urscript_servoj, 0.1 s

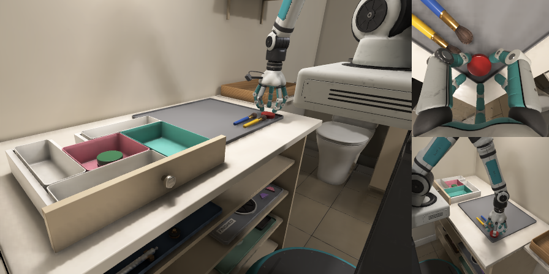R joints 31 29 126 0 25 71, 415 -212 849, 0 0 -100, -20 -98 0, 64, tips 0 -40 146, 38 -13 147, 23 32 146, -23 33 146, -38 -12 147. Torso joints 694. Base. Camera -16 703 1103, 59 -71 -38, -76 -65 4
servoj([0.5367, 0.5078, 2.1954, -0.0082, 0.4387, 1.2476])
rq_move(151)
set_thumb([0.000, -0.040, 0.146])
set_index([0.038, -0.013, 0.147])
set_middle([0.023, 0.032, 0.146])
set_ring([-0.023, 0.033, 0.146])
set_little([-0.038, -0.012, 0.147])
set_torso([0.694])
set_base([0.000, 0.000, 0.0000])

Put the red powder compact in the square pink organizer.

servoj([0.5345, 0.5078, 2.1964, -0.0108, 0.4370, 1.2521])
rq_move(152)
set_little([-0.037, -0.012, 0.146])
set_base([0.000, 0.000, -0.0001])
